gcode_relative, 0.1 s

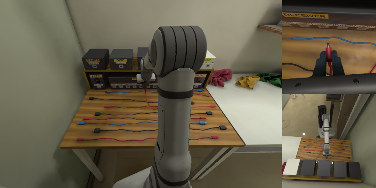R 595 -137 866, 36 -9 -93, -22 -98 0, 11. Base. Head -21 41. Camera 2 120 1359, 70 -27 -66, -36 -93 0

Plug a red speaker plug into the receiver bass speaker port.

G91 G1 X4.1 Y-10.0 Z-11.3 A-0.2 B0.1 C-2.0 S0.0
